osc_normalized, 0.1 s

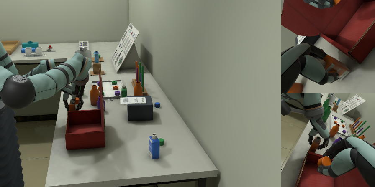R 440 -41 921, -27 9 -96, 33 94 0, 20, tips 12 22 105, 18 54 105, 4 55 105. L 422 69 835, -1 -2 -100, -98 18 0, 24, tips 13 -20 105, 18 -56 105, 4 -56 106. Base. Camera 500 -1278 1383, 15 93 -34, 99 -16 0

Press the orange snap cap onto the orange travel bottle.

[0.000, 0.000, 0.000, 0.000, 0.000, 0.000, 0.89, 0.000, 0.000, 0.000, 0.000, 0.000, 0.000, 0.000, 0.000, 0.000, 0.004, 0.003, -0.007, 0.000, 0.000, 0.000, 0.78, -0.006, 0.037, 0.013, 0.002, -0.019, 0.009, 0.000, -0.019, 0.012, 0.000, 0.000, 0.000]
